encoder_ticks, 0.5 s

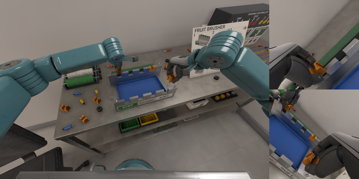R joints 62 45 -46 126 51 -92 44, 477 -172 1022, 0 0 -100, 96 29 0, 16, tips 15 30 124, 21 61 125, 4 61 126. L joints 84 21 -83 88 40 -86 80, 597 92 959, 1 2 -100, -97 -24 -2, 16, tips 16 -32 124, 20 -64 125, 4 -63 125. Torso joints 310. Base. Head 0 52. Camera 143 0 1359, 62 0 -78, 0 -100 0
2754,2561,1521,3477,2624,1006,2549,16,15,30,124,21,61,125,4,61,126,3008,2282,1108,3044,2506,1064,2958,16,16,-32,124,20,-64,125,4,-63,125,310,0,0,2048,2047,2635

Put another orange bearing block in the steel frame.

2754,2561,1521,3477,2624,1006,2549,1,16,49,118,20,49,121,4,54,122,2998,2280,1105,3038,2503,1070,2957,1,16,-50,118,20,-53,122,4,-56,123,310,0,0,2048,2047,2635
